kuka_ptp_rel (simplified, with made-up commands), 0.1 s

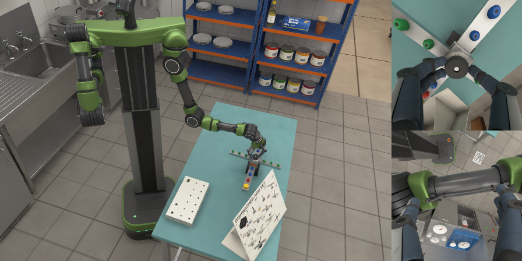R joints -4 81 128 -3 111 2, 253 -201 1658, 0 0 -100, 100 0 0, 126, tips 0 -75 146, 12 74 147, -12 74 147. L joints 62 12 83 -22 -61 -145, 296 698 996, 0 0 -100, -3 100 0, 37, tips 0 28 145, 12 -26 147, -12 -26 146. Torso joints 844. Base. Camera 1565 56 2451, -72 14 -68, 16 99 3

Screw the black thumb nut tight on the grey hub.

L: PTP_REL {A1 -1.03, A2 2.05, A3 -2.81, A4 -4.63, A5 -6.55, A6 11.45}
L: GRIP(40.6)
L: SET_index({index_x 0.0, index_y -1.2, index_z 0.0})
L: SET_middle({middle_x 0.0, middle_y -1.2, middle_z 0.0})
